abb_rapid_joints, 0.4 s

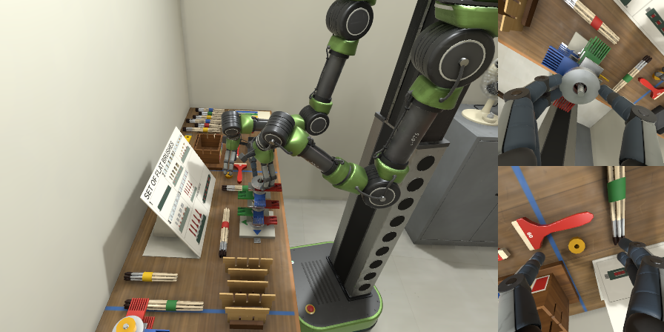R joints -1 3 95 -34 -109 -74, 475 -259 77, 7 8 -99, 38 92 10, 110, tips 0 -64 146, 12 63 147, -12 63 147. L joints -19 0 123 31 -96 137, 427 39 221, -1 0 -100, 29 -96 0, 51, tips 0 34 145, 12 -34 146, -12 -34 146. Torso joints 723. Base. Camera 641 749 808, -19 -79 -59, -98 21 4
T_ROB_R: MoveAbsJ [-1.5,3.3,95.3,-33.9,-108.8,-73.5], vmax, fine, tool0;
T_ROB_R: g_MoveTo 110.2;
T_ROB_R: Set_thumb [0.0,-64.5,146.1];
T_ROB_R: Set_index [11.5,62.6,147.1];
T_ROB_R: Set_middle [-11.5,63.0,147.3];
T_ROB_L: MoveAbsJ [-19.3,-0.1,123.3,31.5,-96.1,137.2], vmax, fine, tool0;
T_ROB_L: g_MoveTo 51.4;
T_ROB_L: Set_thumb [0.0,34.2,144.5];
T_ROB_L: Set_index [11.5,-34.4,146.3];
T_ROB_L: Set_middle [-11.5,-34.2,146.3];
Set_torso [723.1];
Set_base [0.0,0.0,0.0];

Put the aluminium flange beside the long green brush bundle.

T_ROB_R: MoveAbsJ [-0.3,-7.0,109.4,-15.2,-111.6,-46.0], vmax, fine, tool0;
T_ROB_R: g_MoveTo 78.0;
T_ROB_R: Set_thumb [0.0,-46.5,145.6];
T_ROB_R: Set_index [11.5,44.6,146.6];
T_ROB_R: Set_middle [-11.5,44.8,146.8];
T_ROB_L: MoveAbsJ [-18.3,5.0,127.5,31.8,-103.6,142.9], vmax, fine, tool0;
T_ROB_L: g_MoveTo 36.7;
T_ROB_L: Set_thumb [0.0,21.7,143.1];
T_ROB_L: Set_index [11.5,-22.4,144.5];
T_ROB_L: Set_middle [-11.5,-23.0,144.5];
Set_base [-0.1,0.0,0.0];
